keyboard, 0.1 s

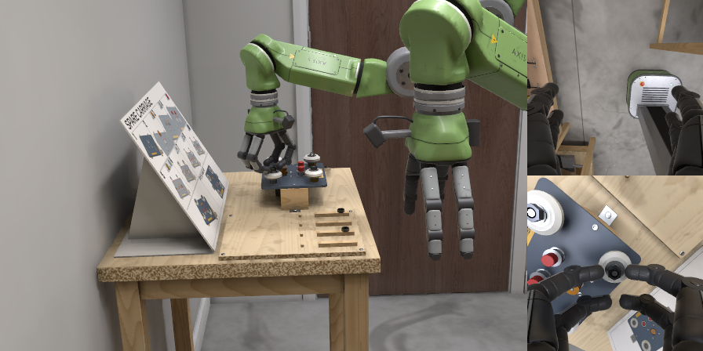R -12 436 1426, 0 100 0, -78 0 -63, 20, tips 19 -18 131, 18 18 131, -18 12 129, -18 -12 129. L 203 327 800, 0 100 0, 1 0 100, 126, tips 18 74 147, 18 -74 147, -18 -74 147, -18 74 147. Base. Camera 1336, -1 30 95, 100 5 0

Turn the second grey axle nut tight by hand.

R> a2 r1 s4 q12 x2 middle 0 1 0
